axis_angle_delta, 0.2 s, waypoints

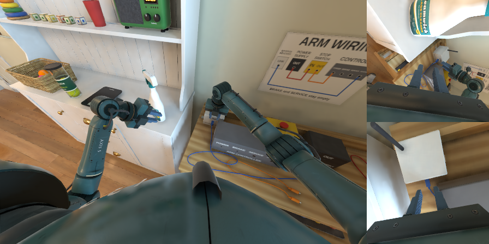R 604 -97 114, 22 -4 -97, -23 -97 -1, 29. L 458 176 225, 54 -48 -69, 39 -59 71, 26. Base. Camera 107 11 610, 66 9 -75, 13 -99 0

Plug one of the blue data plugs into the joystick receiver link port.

right position: -1.7 -2.1 3.7; rotation: -0.10 0.14 -0.99 6.6; gripper: 3.0
left position: 0.0 0.0 0.0
